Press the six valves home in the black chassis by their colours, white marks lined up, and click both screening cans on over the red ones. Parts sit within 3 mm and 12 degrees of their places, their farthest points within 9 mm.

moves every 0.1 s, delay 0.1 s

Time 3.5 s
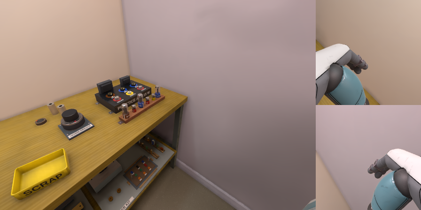C532 R498476374431547555549474583119t521486652i534630654m509630655e635472306 L384530302482534592598505518119t521513652i530370654m506370654e358580190 E464533

E383472
E415480
hold
hold
hold
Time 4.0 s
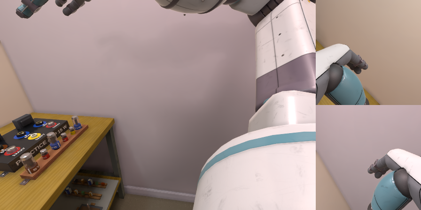C525 R428478353413547514502474597119t521486652i534630654m509630655e581474361 L363532235439534571577505563119t521513652i530370654m506370654e396582124 E435526

hold
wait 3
E505501
E525506
E556513
E591521
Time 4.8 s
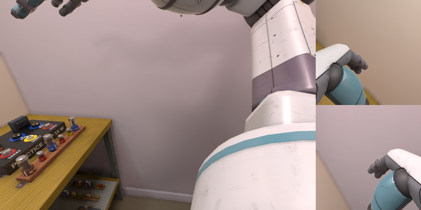C525 R429478353413547515503474597119t521486652i534630654m509630655e582474360 L364532236440534572578505563119t521513652i530370654m506370654e395582125 E435526

E619527
E634531
E633531
E616527
E585520
